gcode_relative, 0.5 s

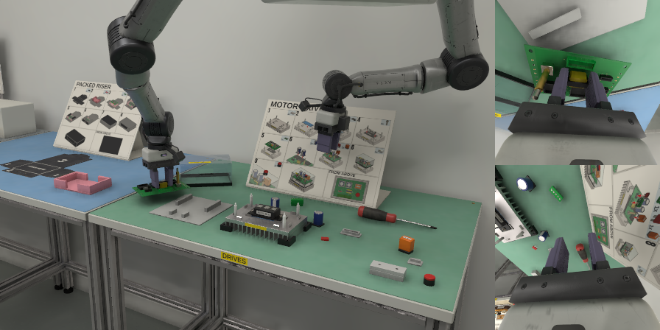R 292 -148 1028, 7 6 -100, 57 -82 0, 35. L 498 283 905, -3 -2 -100, -17 99 -1, 31. Base. Camera -852 524 1349, 90 -34 -28, -35 -94 1

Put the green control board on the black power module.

T2 G91 G1 X-49.7 Y-32.9 Z66.8 A0.0 B-0.2 C-9.9 S22.6
